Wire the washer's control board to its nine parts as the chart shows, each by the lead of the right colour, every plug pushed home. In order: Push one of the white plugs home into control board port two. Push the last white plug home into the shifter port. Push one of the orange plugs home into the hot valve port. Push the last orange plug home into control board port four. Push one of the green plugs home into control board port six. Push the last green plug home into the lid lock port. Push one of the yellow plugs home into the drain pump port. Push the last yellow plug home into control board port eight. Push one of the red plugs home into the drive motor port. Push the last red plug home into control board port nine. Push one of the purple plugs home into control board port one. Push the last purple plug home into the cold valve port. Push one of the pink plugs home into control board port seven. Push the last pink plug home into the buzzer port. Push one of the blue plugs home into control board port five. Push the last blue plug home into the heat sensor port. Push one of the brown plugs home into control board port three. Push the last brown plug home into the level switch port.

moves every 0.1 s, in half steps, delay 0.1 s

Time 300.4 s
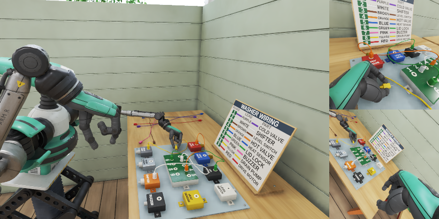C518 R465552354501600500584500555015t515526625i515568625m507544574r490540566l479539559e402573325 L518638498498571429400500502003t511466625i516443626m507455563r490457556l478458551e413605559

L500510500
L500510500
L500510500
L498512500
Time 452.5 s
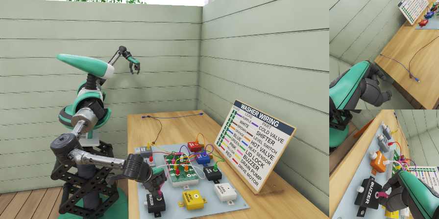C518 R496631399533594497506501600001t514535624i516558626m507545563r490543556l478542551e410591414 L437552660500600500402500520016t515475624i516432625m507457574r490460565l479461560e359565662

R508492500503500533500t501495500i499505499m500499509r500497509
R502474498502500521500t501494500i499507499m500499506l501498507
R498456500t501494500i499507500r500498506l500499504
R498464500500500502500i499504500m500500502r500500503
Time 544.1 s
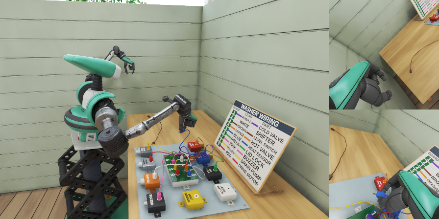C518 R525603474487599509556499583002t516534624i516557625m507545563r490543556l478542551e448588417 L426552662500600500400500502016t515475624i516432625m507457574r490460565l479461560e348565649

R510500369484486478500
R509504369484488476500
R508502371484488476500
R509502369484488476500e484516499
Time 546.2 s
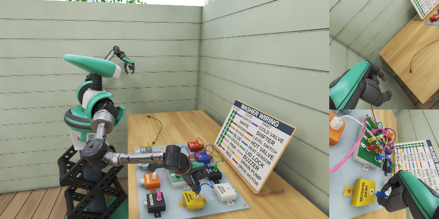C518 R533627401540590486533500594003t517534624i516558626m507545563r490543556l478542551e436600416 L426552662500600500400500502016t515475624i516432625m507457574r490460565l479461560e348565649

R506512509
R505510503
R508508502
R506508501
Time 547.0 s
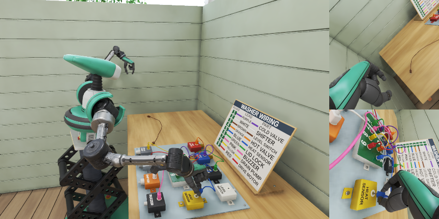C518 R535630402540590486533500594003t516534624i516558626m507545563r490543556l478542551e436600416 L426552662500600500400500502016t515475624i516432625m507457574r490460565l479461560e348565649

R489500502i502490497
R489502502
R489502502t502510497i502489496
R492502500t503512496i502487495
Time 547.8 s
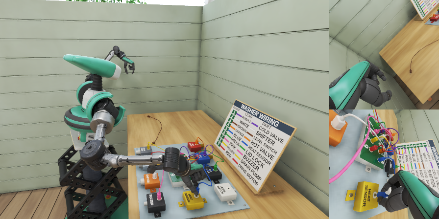C518 R532630403540590486533500594002t516534624i516558625m507545563r490543556l478542551e433601416 L426552662500600500400500502016t515475624i516432625m507457574r490460565l479461560e348565649

Rt503517494i503483493
Rt503519493i503481492
R500500498
hold
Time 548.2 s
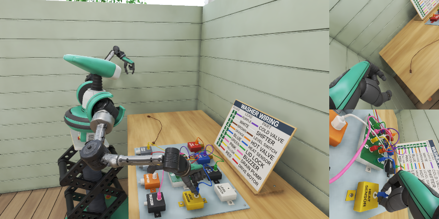C518 R532630402540590486533500594002t516534624i516558625m507545563r490543556l478542551e433601416 L426552662500600500400500502016t515475624i516432625m507457574r490460565l479461560e348565649

R500502498
R500504498t502513496i502486495
R500506498t502511496i502488496
R498508498t502513496i502486495
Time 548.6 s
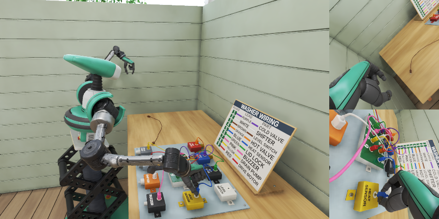C518 R533630402540590486533500594002t516534624i516558625m507545563r490543556l478542551e434601416 L426552662500600500400500502016t515475624i516432625m507457574r490460565l479461560e348565649

R498510498t503516495i503484494
R498512498t503518494i503482493
R500512498t503519493i503481492
R500510498500500500500
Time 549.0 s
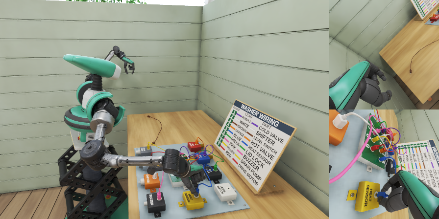C518 R532631402541590486533500594002t516534624i516558625m507545563r490543556l478542551e433601416 L426552662500600500400500502016t515475624i516432625m507457574r490460565l479461560e348565649

hold
hold
R503502496505500515500t502510497i502490497
R507496497510500531500t501500500i500499500
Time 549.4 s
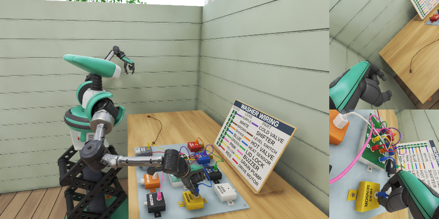C518 R532631402538591487533500595002t516535624i516558625m507545563r490543556l478542551e435600416 L426552662500600500400500502016t515475624i516432625m507457574r490460565l479461560e348565649

R509496498513500537500t500499500i500501500
R508492500511500535500t500498500i500501500
R502474498508500522500t500498500i500502500
R498456500t500498500i500502500
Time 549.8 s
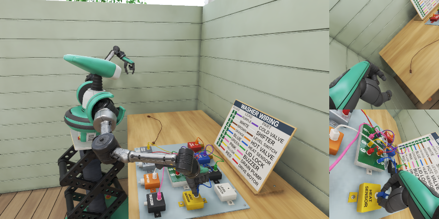C518 R533629402517598494532500595006t516532624i516560626m507545563r490543556l478542551e447592417 L426552662500600500400500502016t515475624i516432625m507457574r490460565l479461560e348565649

R496464499t500497500i499504500
Rm500500502r500499502l500499501
Rt499499500m500499505r500498504l500498504
Rm499498508r500497505l501497504
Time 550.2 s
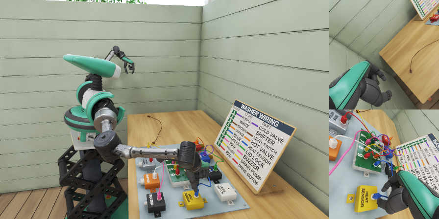C518 R532625402516599495532500595010t516529624i515564626m507545564r490542558l478541552e447591417 L426552662500600500400500502016t515475624i516432625m507457574r490460565l479461560e348565649

Rt499500500i500501500m499499504r500498506l501499505
Rt500505500i501493500m499500507r500499507l501499506
R500498500504500499500t500505500m500500505
R500500498507500497500t500505500i501492499
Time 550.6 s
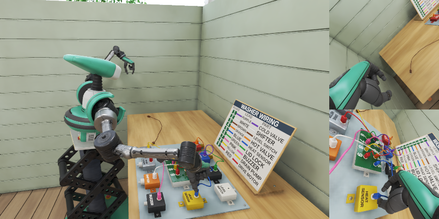C518 R532625402517599495532499595004t515532624i516560626m506544573r490540565l479539559e448591417 L426552662500600500400500502016t515475624i516432625m507457574r490460565l479461560e348565649

R500500498507498495500t499505500
R500500498507498495500t500501499i501497499
R500500498509498498500t500507497i501491497m500500499r500500498l500501499
R502502498506500499500t500501500i499500500m500500501r500500499l500501500
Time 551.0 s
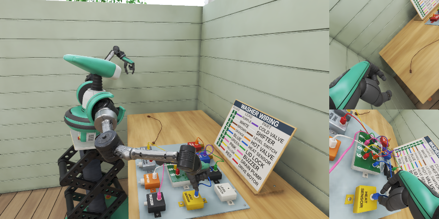C518 R533625402519598501531493595000t515536624i517554625m506543574r490540566l479539560e448591417 L426552662500600500400500502016t515475624i516432625m507457574r490460565l479461560e348565649

Rt501508498i501495498m500500499r500500499l500500499
R500506500t501515495i502488495m500500497r500500497l500500497
R498510500t502520492i503482492
R498516498t501512496i502488495m500500497r500500497l501501497
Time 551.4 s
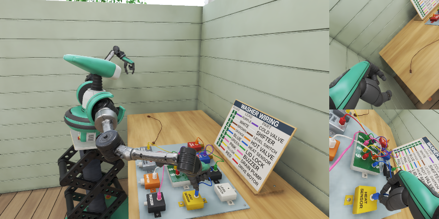C518 R533625402519598502531492595000t516540623i518553624m506544571r490540563l478539557e449591417 L426552662500600500400500502016t515475624i516432625m507457574r490460565l479461560e348565649

R501522496t500506499i500494498m500500497r500500497l501501498
R501528496t500502500i497497499m500500497l501501498
R501536494m500500497r500501498l500500498
R501540494t503503499l500500499
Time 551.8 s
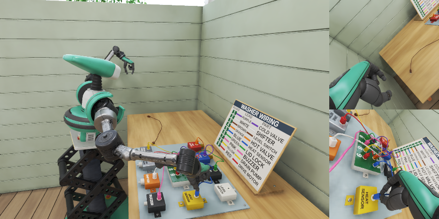C518 R532627402520598502531491595000t512540623i517554625m506544568r490540560l479540554e449591417 L425552662500600500400500502016t515475624i516432625m507457574r490460565l479461560e348565649

R504536493
R504538493
R504538493
R502538492t504504500
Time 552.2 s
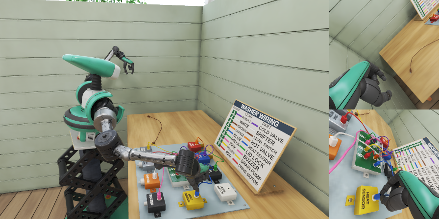C518 R532627403521598502531491595000t511540622i516554625m506544567r490541560l479540554e448592417 L425552663500600500400500502016t515475624i516432625m507457574r490460565l479461560e348565649

hold
hold
R503518496498502508500t504502500i500496499m500500501r500500501l500500501e502508502
R502502500496504511500t504496501i500502500m500500502r500500502l500500502
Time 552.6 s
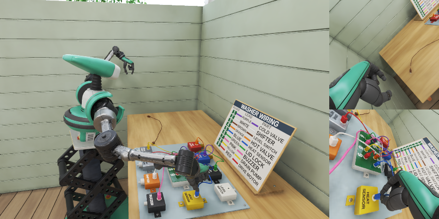C518 R532627402520598502532492595000t511541623i516554625m506544567r490541560l479540554e448592417 L425552662500600500400500502016t515475624i516432625m507457574r490460565l479461560e348565649

R504500503494502509500t504490501i499508500m500498504r500499504
R504498503493500507500t503489502i498511501m500498504r500499504
R500490500491500504500t502490502i499511501m500499504r500500504l500500502
R500484500491500502500t501492501i499505500r500500502
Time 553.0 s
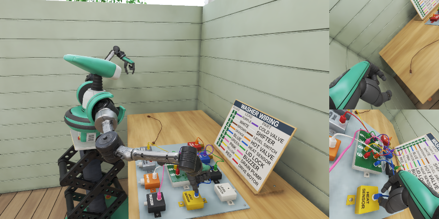C518 R533626402515599496533498594008t515530624i515563626m506542572r490540564l478540556e449591417 L426552662500600500400500502016t515475624i516432625m507457574r490460565l479461560e348565649

R500488498t501498500m500501501r500500502
R500494498t500501500m500501501l500500501
Rt500502500
Rl501499502
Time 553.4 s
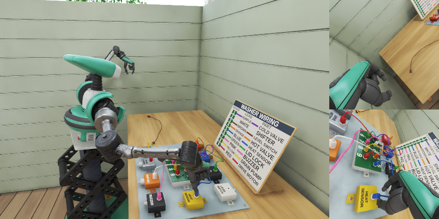C518 R533625402515599494533500594010t515529625i515565625m507543574r490540566l478540558e449591417 L426552662500600500400500502016t515475624i516432625m507457574r490460565l479461560e348565649

hold
Rl500499501
Rt499504500i500498501
R500500500502500498500t500506500i501496501
R498500500505500495500i501495500
R498502500507498495500t500506500i501493500
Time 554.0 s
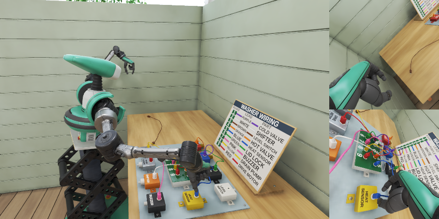C518 R532625402515599495533499594005t515533625i515563626m507543574r490540566l478539559e448591417 L426552662500600500400500502016t515475624i516432625m507457574r490460565l479461560e348565649

R498500500509498496500t500504499i500494499
R500500500509498498500t501514495i502485495m500500498r500501498l501500498
R502500498507500497500t500503499i500496499m500501500r499500500l501500500
R502502498t501510497i502490497m500500499r500500498l500500499
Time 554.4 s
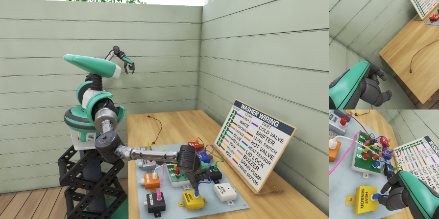C518 R532625402518598501531493595000t516540623i517554624m507543573r490540565l479539559e449592417 L426552662500600500400500502016t515475624i516432625m507457574r490460565l479461560e348565649

R500502498502500498500t501515494i503485494m500500497r500500497l500500497
R500508500t501515494i502486494l501500497
R500512500t500507498i500494498m500500497r500500497l501501497
R500518498t500503499i500497499m500500497r500500497l501501498
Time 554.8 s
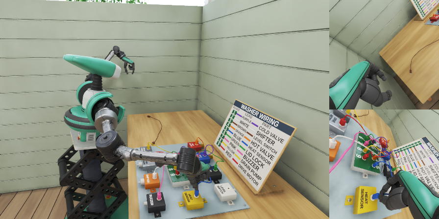C518 R533625402519598503531491595000t515541623i517552624m507543570r490540563l479539556e449592417 L426552662500600500400500502016t515475624i516432625m507457574r490460565l479461560e348565649

R499526496m500500497l500500498
R499536496m500500497r500500497l500500498
R499542494i500497499m500500497r500501498l500501498
R502544492i501495498m500501498
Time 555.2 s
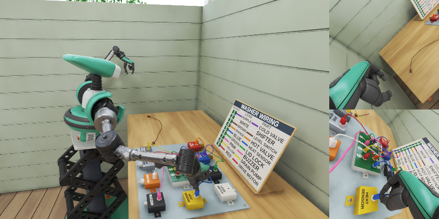C518 R532627402520598503531491595000t511542622i517553625m507543567r491540559l479540554e448592417 L425552662500600500400500502016t515475624i516432625m507457574r490460565l479461560e348565649

R504542493499500504500t505501501
R507542493m500500501r499501500l500500501
Rr499501501
R507542495m500500502
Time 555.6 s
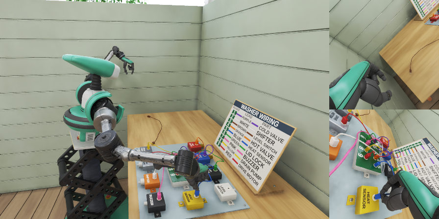C518 R532627402521598503531491595000t510544621i517554625m507544566r490541559l479541553e449592417 L425552663500600500400500502016t515475624i516432625m507457574r490460565l479461560e348565649

R505542497r500500501l500500501
R503542496
Rm500500501
Rr500500501l501499501
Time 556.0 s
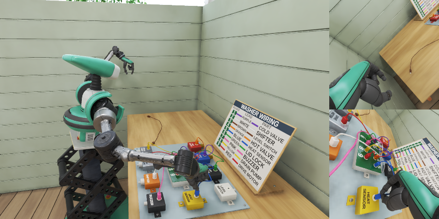C518 R532627402521598502531491595000t509544621i517554624m507544567r490541560l478541554e448593417 L425552662500600500400500502016t515475624i516432625m507457574r490460565l479461560e348565649

R507542495
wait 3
R506540493
R504540493
hold
R502540492
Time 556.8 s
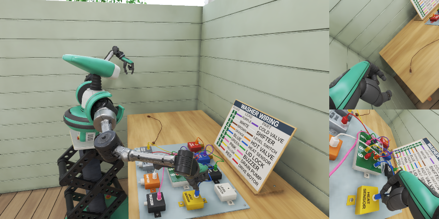C518 R532627402521598503531491595000t509544621i517554625m507544568r490541561l479540555e448592417 L425552663500600500400500502016t515475624i516432625m507457574r490460565l479461560e348565649

R500540492
R500540492
R500540492
R500542492
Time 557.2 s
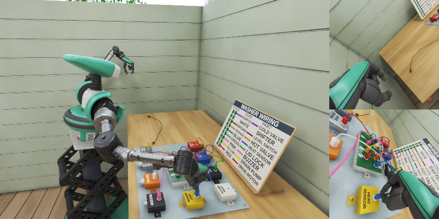C518 R531627402521598503531490595000t509544621i517554625m507544568r490541561l479540555e448593417 L425552663500600500400500502016t515475624i516432625m507457574r490460565l479461560e348565649

hold
hold
hold
hold
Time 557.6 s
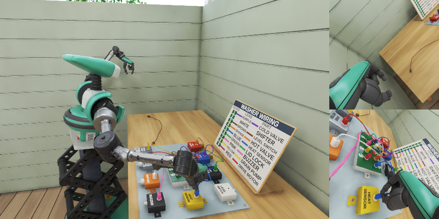C518 R531627402522598503531490595000t509545621i517555625m507544568r490541561l479540555e447593417 L425552663500600500400500502016t515475624i516432625m507457574r490460565l479461560e348565649

R502540490
R500540488
hold
R501540486
hold
R501542486
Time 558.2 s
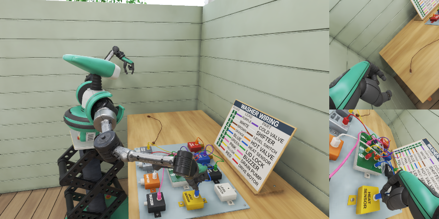C518 R531627402522598503530490595000t509545621i517555625m507544568r490541561l479540555e448593417 L425552663500600500400500502016t515475624i516432625m507457574r490460565l479461560e348565649

R501542486
hold
hold
Rt503502500m500500499r500500499l500501499
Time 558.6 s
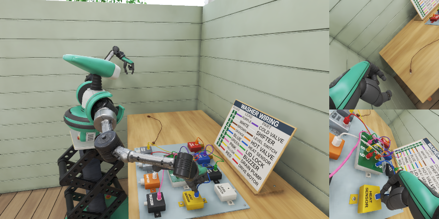C518 R531628401521598504530490595000t512543622i517555625m507544568r490541561l479540555e448593417 L425552663500600500400500502016t515475624i516432625m507457574r490460565l479461560e348565649

Rt504503499i501492497m500500498r500500498
Rt504504499i501491497m500500497r500501497l500501498
Rt504505499m500500497l500501498
R502522492497502505500t503503499i501493497m500500499r500500499l500500499
R503506496495502505500t502494501i500501500m500500502r500499503l500500502
R502494500493502505500t500484502i499511501m500499508r500499504l501498505
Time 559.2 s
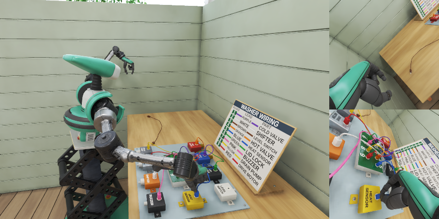C518 R531628402520598503531491595000t515544622i517554624m507544565r490542558l478541553e447593417 L425552662500600500400500502016t515475624i516432625m507457574r490460565l479461560e348565649

R500486500491500504500t499482502i498514501m500499505l500499503
R495470503493500503500i498514501r500500502l500499502
R492450509493500503500i499507500m499500502r500500502l500500502
R489436522493496503500i500502500
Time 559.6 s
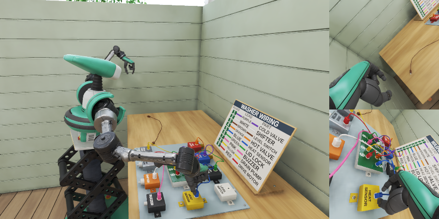C518 R530624401517598498531496595014t515527624i515568625m507543571r490541562l478540556e446591416 L426551661500600500400500502016t515475624i516432625m507457574r490460565l479461560e348565649

R490432541493486505500r500500502
R492446570496474507500i500499500m500500502r500500502l500500501
R496466599500462510500l500500501e519496506
R497482622502454513500
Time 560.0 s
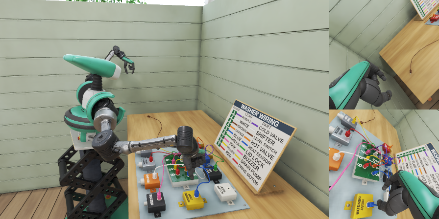C518 R528612412515599496520501598015t515526624i515569625m506543573r490541565l478540559e447590416 L426551662500600500400500502016t515475624i516432625m507457574r490460565l479461560e348565649

R499490635503450513500r500499501
R498494638503448515500
R498496640501448515500
R500496641500448512500
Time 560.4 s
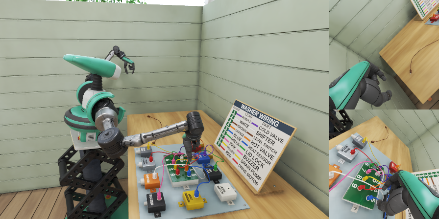C518 R527610438506600500485501599015t515526624i515568625m506543574r490540566l478540559e454586419 L426552662500600500400500502016t515475624i516432625m507457574r490460565l479461560e348565649

R500496641500448512500
R498496640500448512500
R495496642497450514500
R491498641493456515500
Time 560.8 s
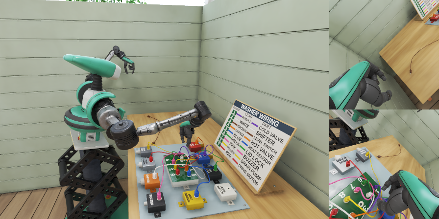C518 R526609466498600498451500587015t515526624i515568625m506543574r490540566l478540559e467578426 L426552662500600500400500502016t515475624i516432625m507457574r490460565l479461560e348565649

R485498642491462516500
R477498640488468518500e571460574 Le502500500
R471500639486472520500e569460584
R469500639482474519500e568462596
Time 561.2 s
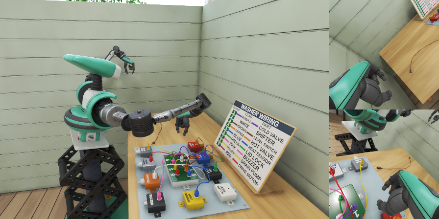C518 R522609494487598488430499571015t515526624i515568625m506543574r490540566l478540559e482570440 L426552662500600500400500502016t515475624i516432625m507457574r490460565l479461560e348565650

R468502638480474518500e565470611
R466504636480476518500e559476622
R461510629480476516500e549484629
R450526612478476516500e535500617
